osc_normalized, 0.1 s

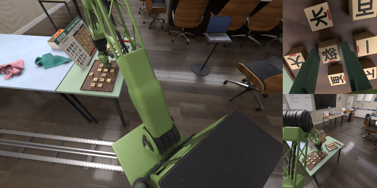R 775 -31 18, 0 0 -100, -78 63 0, 37. Base. Camera -1 154 669, 47 -33 -82, -57 -82 0

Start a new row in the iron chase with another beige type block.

[0.000, 0.000, 0.000, 0.000, 0.000, 0.000, 0.60, 0.000, 0.000, 0.000]
